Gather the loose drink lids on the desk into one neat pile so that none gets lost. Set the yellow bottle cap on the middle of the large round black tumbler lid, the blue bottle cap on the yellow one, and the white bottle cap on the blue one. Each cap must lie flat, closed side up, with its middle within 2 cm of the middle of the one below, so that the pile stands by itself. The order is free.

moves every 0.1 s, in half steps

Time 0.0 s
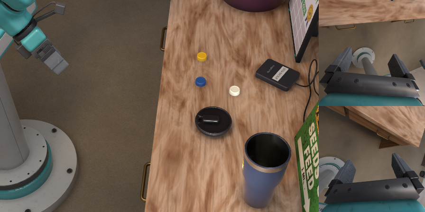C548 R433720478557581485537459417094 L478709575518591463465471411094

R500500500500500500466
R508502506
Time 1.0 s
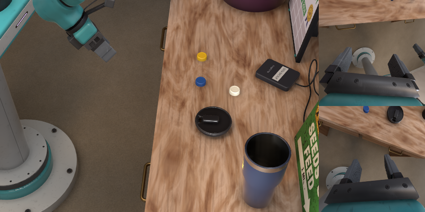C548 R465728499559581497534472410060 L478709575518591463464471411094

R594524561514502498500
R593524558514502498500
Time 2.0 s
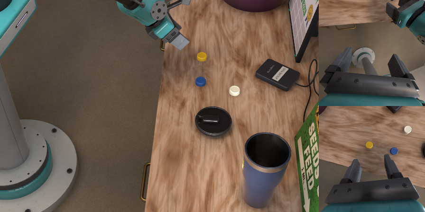C548 R514745531562577516530496405060 L478709575518591463464471411094

R577546541511500497500
R561542529508500498500
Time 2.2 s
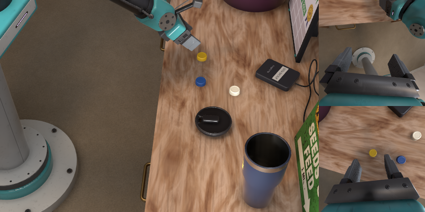C548 R522750536562576519530499405060 L478709575518591463465471411094

R540536515
R521524506
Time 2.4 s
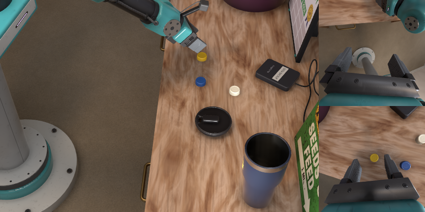C548 R525754537562576519530500405060 L478709575518591463464471411094

R511514501
R506506500
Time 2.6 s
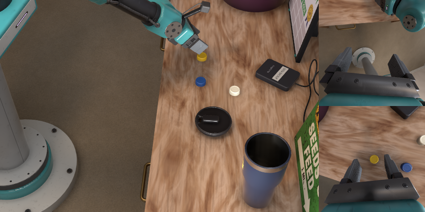C548 R526755537562576519530499405060 L478709575518591463464471411094

R502504499502500499500
hold
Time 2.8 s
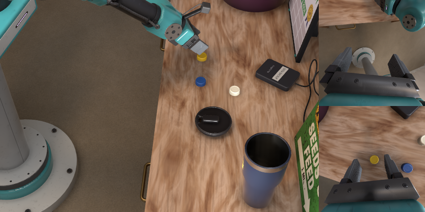C548 R527755537563575520530500405060 L478709575518591463464471411094

hold
R501502502
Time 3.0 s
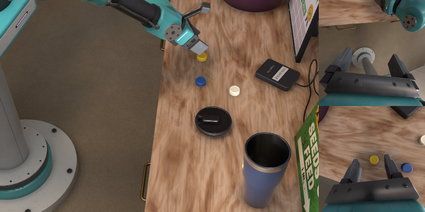C548 R527755537563575520530500405060 L478709575518591463464471411094

R509510502
R518520503500500500487
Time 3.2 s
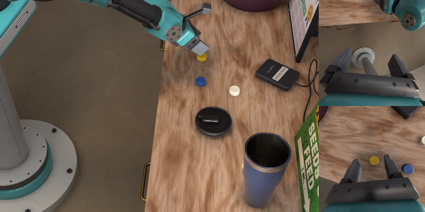C548 R528757537562575520530500405060 L478709575518591463465471411094

R523536506
R523548506
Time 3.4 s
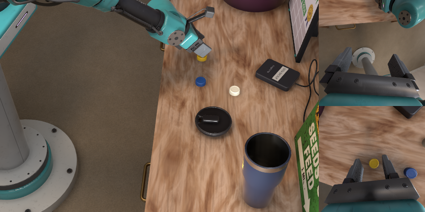C548 R530761538562576520530500405047 L478709575518591463464471411094

R516544504
R506526500
